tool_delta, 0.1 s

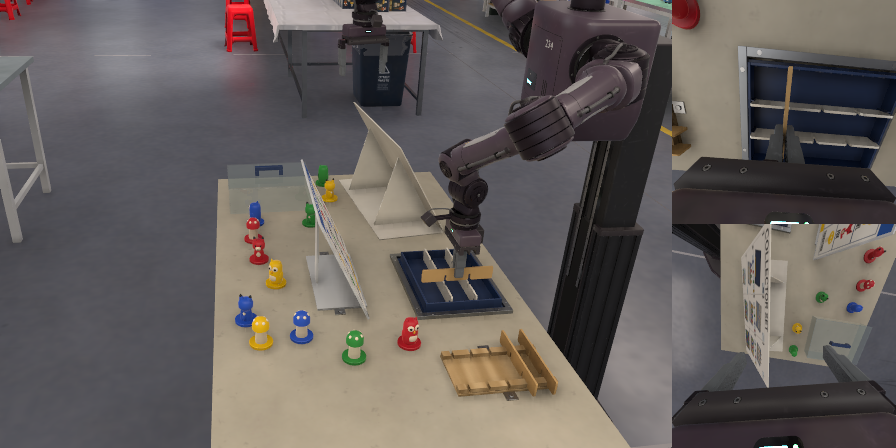R 84 426 1761, 0 100 0, -92 0 -40, 110. L 303 769 1271, 1 100 -1, -15 1 99, 3. Base. Camera 840, 1 46 89, 100 -3 0

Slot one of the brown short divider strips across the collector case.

R500500500500500500500 L500501502500500500497
